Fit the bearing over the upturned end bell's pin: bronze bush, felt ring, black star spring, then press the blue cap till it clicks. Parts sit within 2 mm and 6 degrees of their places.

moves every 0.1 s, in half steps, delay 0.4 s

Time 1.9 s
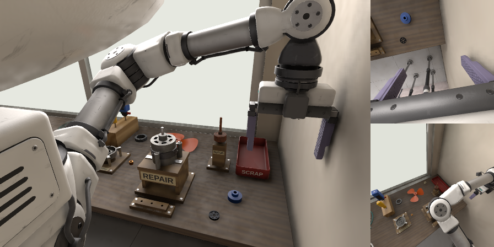C524 R539556336500600501595500470110e460520373

hold
R500486500
R500466500
R499442498
R500424500
R500406500
R500396500
R500390500
R502392499e511444460
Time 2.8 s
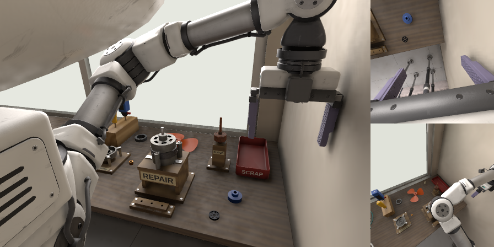C524 R539547336500600501595500470110e461517371

R502426499499500498500e501456468
R499468498
hold
R501502502
hold
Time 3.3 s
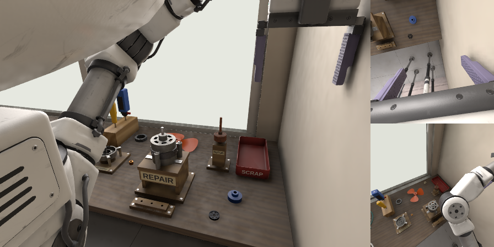C524 R539519336500600500595500469110e464505363

hold
B501501500
B506505500
B515513500
B525522500
B533530501
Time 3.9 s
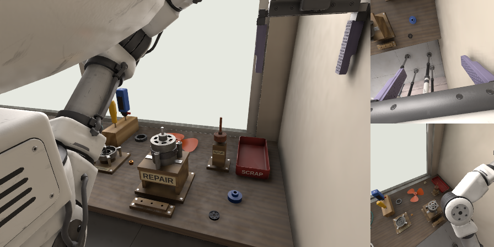C524 R539518336501600500595499469110e464502361

B539535501
B542537501
B542537500
B539534501
B533529501
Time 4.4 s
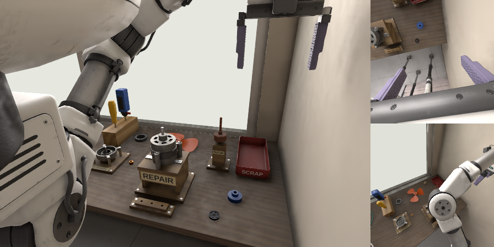C524 R532518350501600500595500470110e459502373

B525522500
B515514500
hold
hold
hold
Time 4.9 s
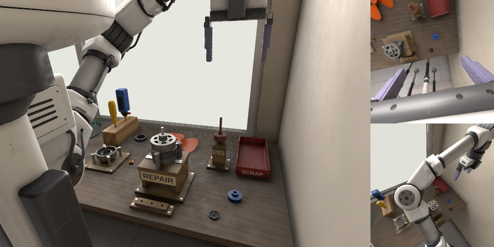C524 R522518374501600500595499470110e447502399

hold
hold
hold
hold
R486512509500500500460
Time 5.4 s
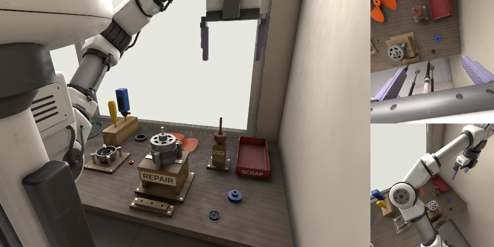C524 R520518378501600500595499470110e445502403

R470526517500500500460
R455540529500500500460
R444548535
R433552543498500501460
R426556550499500503460
R423556553501500502462e413548525
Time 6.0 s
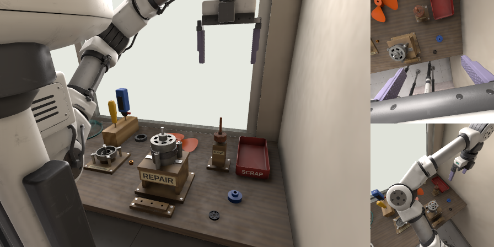C524 R518520379501600500595499470110e441504405

R423556553e398528506
R423556551e397528498
R423558551e399528491
R426562548e403526484
R427564545e401520474
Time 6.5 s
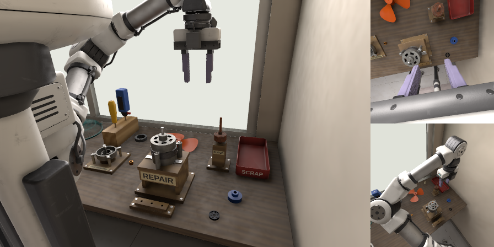C524 R499535392501600500595500470042e421516413

R427568541e406522470
R427570539e413532471
R429574534e416524462
R430578531e425528461
R434580528e434544468
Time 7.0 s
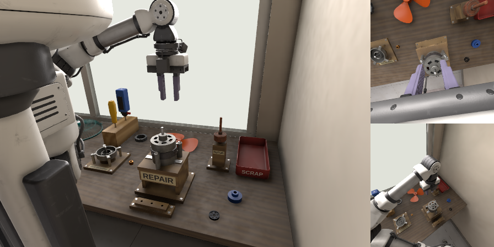C524 R479551404500600500595500470033e394523410

R435582527e439558473
R438586524e442560470
R440588521e446560466
R443590518e451556464
R446590515
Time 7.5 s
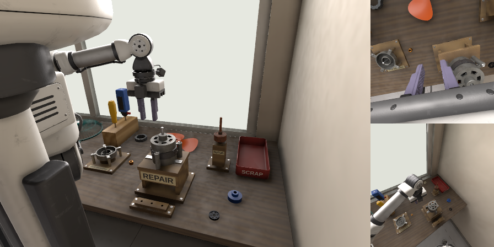C524 R460571413500600500595500470033e373532401

R455584510
R465574508
R479560505
R491546503
R496532501
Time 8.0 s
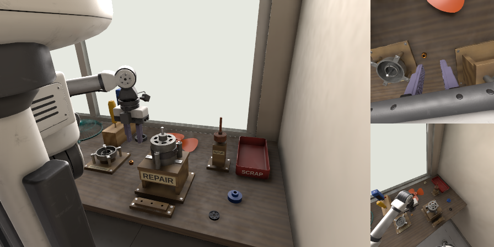C524 R444595418500600500595500470033e359548392

R498522501
hold
hold
R500500500
hold
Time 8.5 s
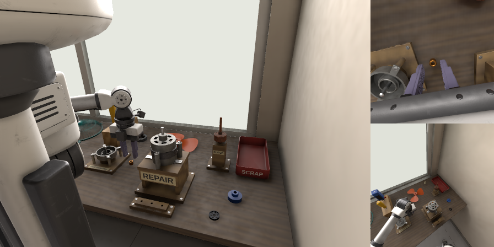C524 R439610420500600500595500470033e355556388

R499502498
R501510496
R502520493
R501520496
R499512498500500500479
R500506500
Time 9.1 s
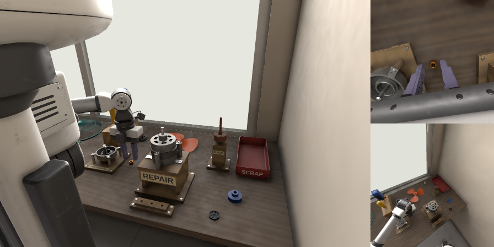C524 R439611420500600500595500470033e355556387

R500504500
hold
hold
hold
hold
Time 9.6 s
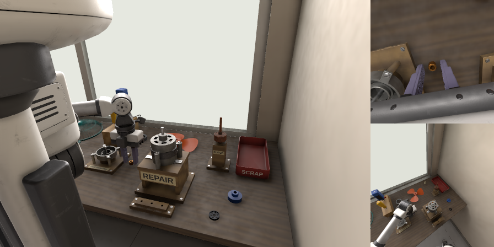C524 R439615419500600500595500470032e355558387

hold
R500480500
R500458500
R494436502
R487424505
R473414508e490466482
R457412509498500501500
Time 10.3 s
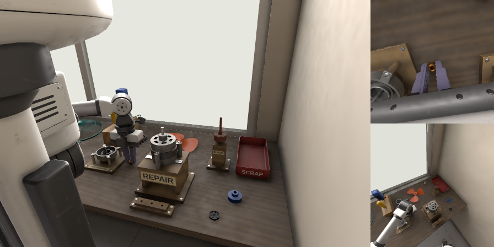C524 R439614419500600500595500470015e355557387

R436426512e474454452
R422448515e468446435
R423482517
R433514513
R458536508
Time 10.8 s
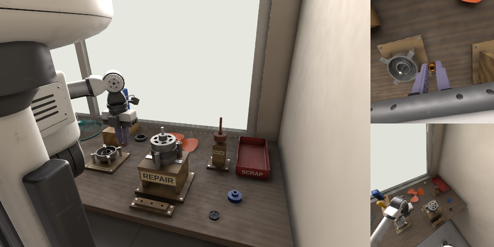C524 R435596420500600501595500470015e352548383

R482540504
R496532501
R498522501
R500510500
hold
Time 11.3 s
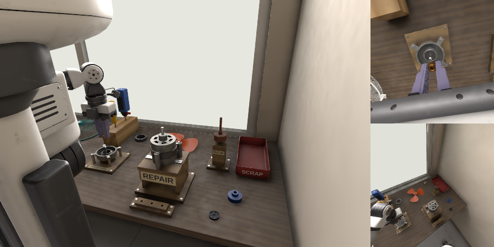C524 R416591423500600500595500470015e345545370

hold
hold
R500500500
R499504498
R499506498
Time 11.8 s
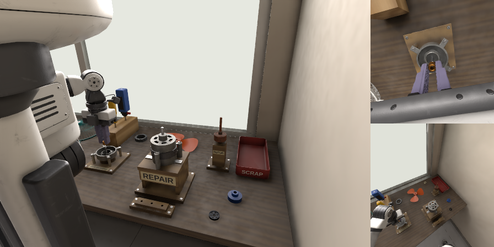C524 R416595423500600500595500470015e345548370

R499508498
R499508498
R499508498
R500510500
R500510500
R500510500
R500510500
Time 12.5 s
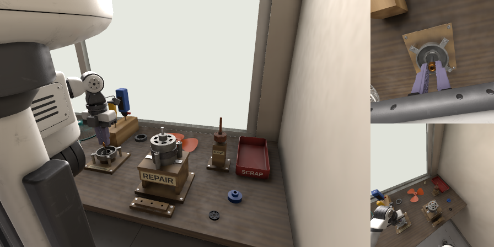C524 R416597423500600500595500470015e345548369

R500512500
R500512500
R500510500
R500510500
R500510500
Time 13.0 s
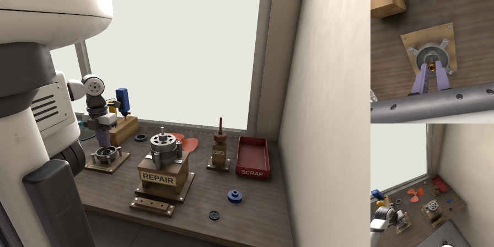C524 R416600423500600500595500470015e344550369

R500510500
R500510500
R500510500
R500510500
hold
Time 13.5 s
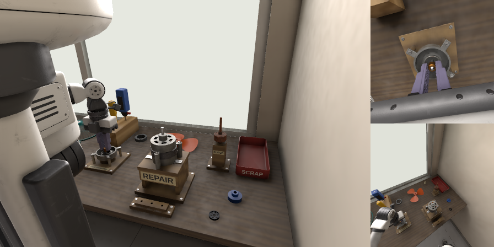C524 R416603423500600500595500470015e344551369

hold
hold
R500500500500500500510
R500500500500500500508
hold
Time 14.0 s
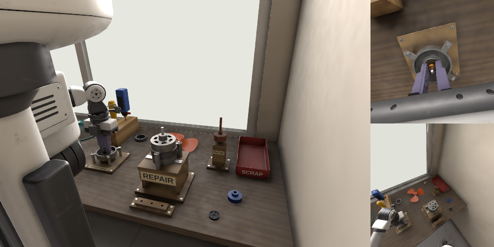C524 R416605423500600500595500470015e344552369

hold
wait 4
R500480500
R503458501
R512438504
R527430511500500500522
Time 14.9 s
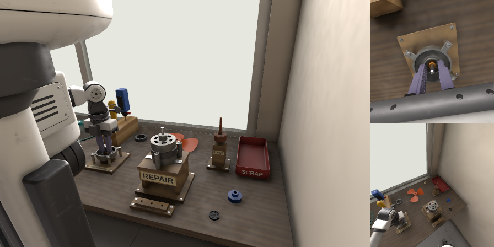C524 R416605423500600500595500470023e344552369

R554438521
R580454527
R595470530
R601480532
R602490530
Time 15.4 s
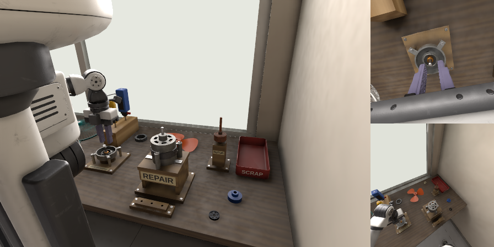C524 R418593424500600500595500470023e346546372

R604496529
R604500529
R604504529502500499500
R603506527
R603508527
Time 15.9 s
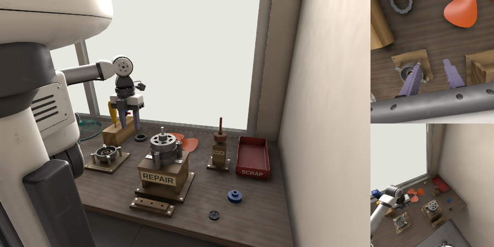C524 R443585432500600499595500470045e363538394

R603510527
R601514528
R602516530502500499500
R600516530
R601518532
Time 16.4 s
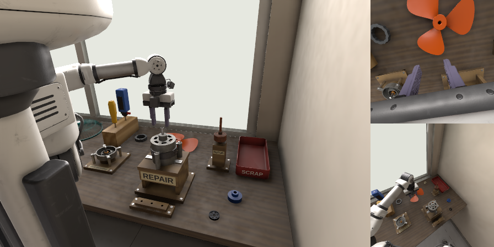C524 R470586439500600499595500470045e386536411

R599522533
R597526535
R594530539502500499500
R591536540
R586540539
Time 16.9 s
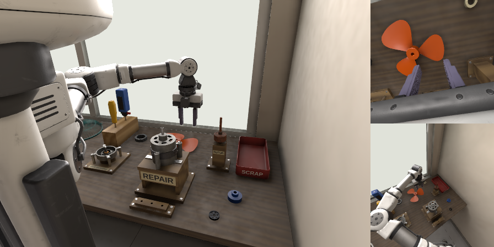C524 R498590448500600499595500470045e413538420

R572546536
R556548531
R531548523
R513544512
R501534504502500499500
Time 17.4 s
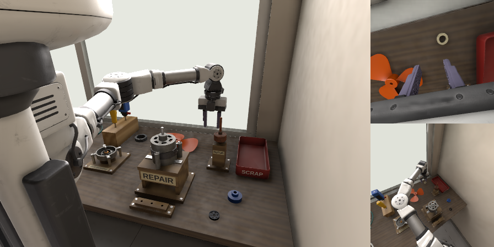C524 R523599457499600499595500470045e441544421

R499522503
hold
hold
R500500500
hold
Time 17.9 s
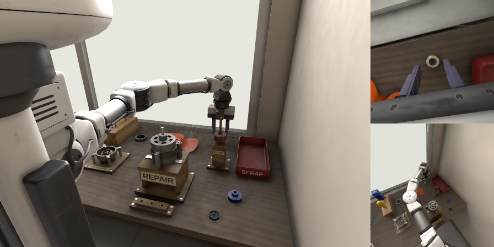C524 R531611462500600499595500470045e452551419

R500502500
R501514497
R501524496
R501522496
R502512499500500500481
hold
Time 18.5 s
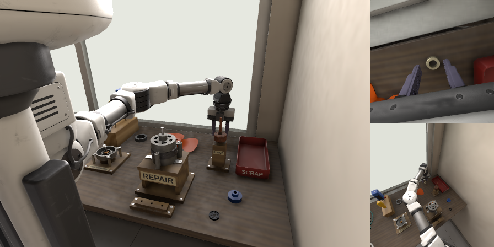C524 R531612462500600500595500470045e452551420

R500502500
R500502500
hold
hold
hold
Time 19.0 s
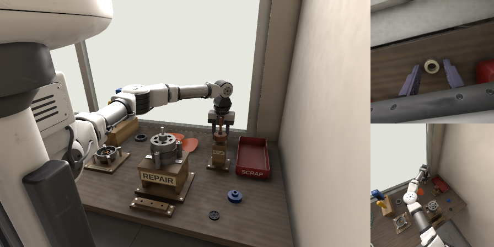C524 R531616461500600500595500470045e452553420

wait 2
R497480499
R495460498
R480442490
R460438482
R438438475
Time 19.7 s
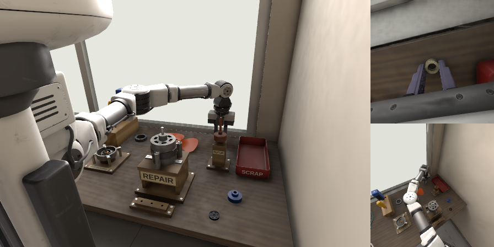C524 R531616461500600500595500470027e452553420

R423444468
R413452463
R410458462
R406464463
R404468464
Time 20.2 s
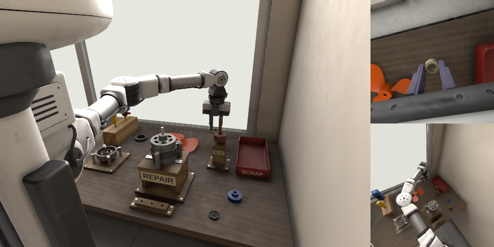C524 R523602458500600500595500470027e441546421

R402472463496500501500
R403472465
R403474467
R401476467
R399478468
